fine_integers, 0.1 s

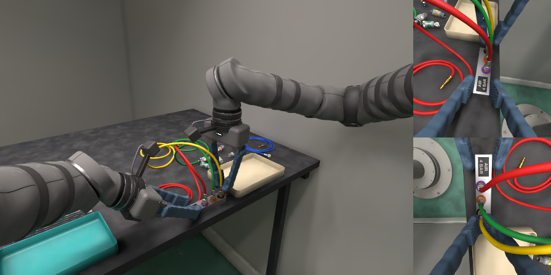R 457 -296 50, 0 -1 -100, 97 -23 1, 6. L 499 -202 25, -31 -75 -58, -92 38 0, 27. Camera 234 183 396, 46 -80 -39, -86 -50 1
45667,-29565,4995,24562,19441,-50,621,49891,-20158,2464,12632,-18928,6523,2656

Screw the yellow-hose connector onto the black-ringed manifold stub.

45334,-29422,4995,29178,11413,45,0,49915,-20118,2396,12666,-18948,6493,1690
